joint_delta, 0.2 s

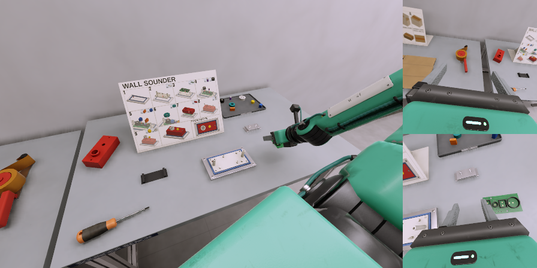R joints 5 127 -59 132 -15 -24 -43, 376 -585 66, 65 -20 -73, -30 -95 0, 54. L joints 10 55 45 133 -98 94 7, 442 456 333, 83 -25 -50, -30 -95 -2, 110. Torso joints 606. Base. Head -34 43. Camera 122 -46 553, 61 -41 -68, -55 -83 0

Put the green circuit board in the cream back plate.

R454506533507583432518500 B500500500
